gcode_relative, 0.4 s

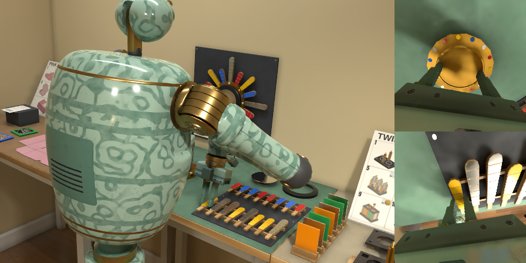R 291 -115 25, -26 0 -97, 1 -100 -1, 17. L 458 143 28, 1 1 -100, 38 -92 0, 81. Base. Camera -727 -812 667, 76 56 -31, 60 -80 5

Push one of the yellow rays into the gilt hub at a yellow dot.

T1 G91 G1 X30.5 Y19.3 Z21.4 A0.0 B0.2 C-10.0 S0.0
T2 G91 G1 X-12.9 Y-0.4 Z1.0 A0.0 B0.0 C-4.2 S87.1
